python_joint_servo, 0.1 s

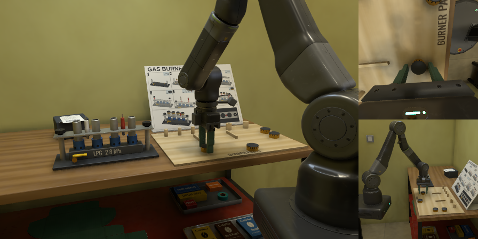R joints -37 39 103 0 38 113, 432 200 23, 0 0 -100, -97 -25 0, 52. Torso joints 435. Base. Camera -409 337 325, 97 -6 -24, -6 -100 -1
arm.servo_j([-0.650, 0.683, 1.790, -0.003, 0.670, 1.972])
arm.gripper.move(0.052)
torso.move(0.435)
base.move(0.000, 0.000, 0.000)

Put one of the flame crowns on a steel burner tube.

arm.servo_j([-0.649, 0.680, 1.796, -0.006, 0.661, 1.973])
arm.gripper.move(0.012)
